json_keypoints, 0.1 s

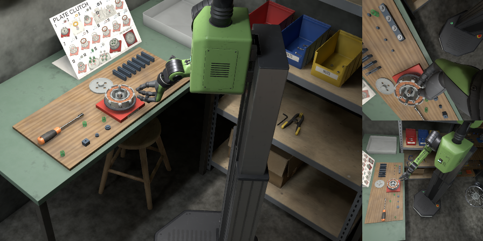R 322 -300 973, 92 -22 -32, -32 4 -95, 9, tips 14 35 124, 24 55 125, 5 64 127, -10 43 56. Base. Camera 166 1281 2317, -1 -73 -69, -100 -2 4
{"arm": {"points": [211.6, -274.4, 1011.6, 326.9, -300.9, 986.7, 317.5, -299.7, 958.9], "thumb": [14.2, 35.0, 123.8], "index": [24.4, 55.0, 125.4], "middle": [4.8, 63.8, 127.4], "ring": [-9.9, 43.4, 56.1]}, "base": [0.0, 0.0, 0.000]}

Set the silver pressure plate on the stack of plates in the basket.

{"arm": {"points": [209.3, -274.3, 1017.0, 324.5, -300.8, 991.8, 315.2, -299.7, 964.6], "thumb": [14.2, 35.2, 123.8], "index": [24.5, 59.0, 125.5], "middle": [5.8, 59.0, 125.7], "ring": [-9.9, 42.2, 61.4]}}
